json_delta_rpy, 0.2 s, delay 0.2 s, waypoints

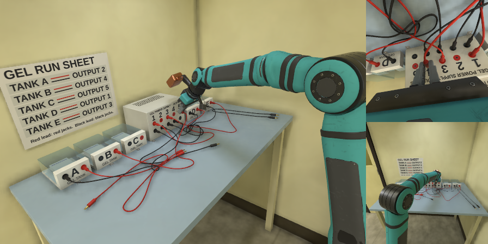R 787 -404 112, 62 -13 -78, 20 98 0, 11. Camera 258 506 505, 46 -80 -40, -88 -47 -7

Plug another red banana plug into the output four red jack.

{"arm": {"position": {"x": 4.8, "y": 0.2, "z": -8.6}, "grip": 0.00}}
